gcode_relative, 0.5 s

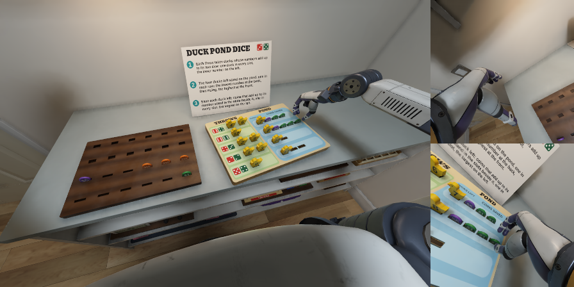R 510 -509 870, 0 0 -100, 99 13 0, 28, tips 15 25 124, 24 68 125, 6 68 125, -10 41 60, -22 40 54. L 607 380 1218, 0 0 -100, -100 0 0, 96, tips 15 12 123, 21 -106 124, 4 -106 125, -13 -107 122, -28 -104 102. Base. Head -15 51. Camera 124 -19 1286, 61 -16 -78, -25 -97 0

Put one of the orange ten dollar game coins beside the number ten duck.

T1 G91 G1 X-10.4 Y99.3 Z23.3 A0.1 B0.1 C-0.7 S29.6
T1 M100 (ring) 0.1 -0.4 2.7
T1 M100 (little) 1.1 -1.1 4.4
